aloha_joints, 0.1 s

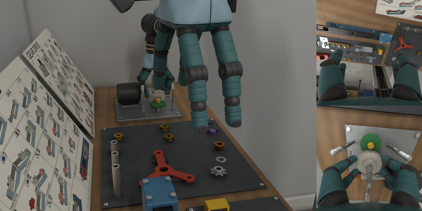R joints 10 82 -49 96 76 -52 18, 337 -473 923, 0 0 -100, 100 -6 0, 53, tips 18 -35 131, 19 35 131, -19 35 131, -19 -34 131. L joints 72 40 -70 98 -102 100 -36, 489 163 1156, 0 0 -100, 0 -100 0, 112, tips 19 66 131, 19 -66 131, -19 -66 131, -19 66 131. Torso joints 901. Base. Camera 627 473 1286, -28 -88 -39, -95 31 -2
[1.264, 0.699, -1.221, 1.710, -1.785, 1.746, -0.620, 1.00, 0.019, 0.066, 0.131, 0.019, -0.066, 0.131, -0.019, -0.066, 0.131, -0.019, 0.066, 0.131, 0.170, 1.437, -0.855, 1.667, 1.329, -0.912, 0.308, 0.48, 0.018, -0.035, 0.131, 0.019, 0.035, 0.131, -0.019, 0.035, 0.131, -0.019, -0.034, 0.131, 0.901, 0.000, 0.000, 0.000]

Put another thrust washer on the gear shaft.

[1.263, 0.700, -1.221, 1.711, -1.785, 1.746, -0.620, 1.00, 0.019, 0.066, 0.131, 0.019, -0.066, 0.131, -0.019, -0.066, 0.131, -0.019, 0.066, 0.131, 0.173, 1.554, -0.834, 1.760, 1.439, -0.917, 0.274, 0.48, 0.019, -0.034, 0.131, 0.019, 0.034, 0.131, -0.019, 0.034, 0.131, -0.019, -0.034, 0.131, 0.901, 0.000, 0.000, 0.000]
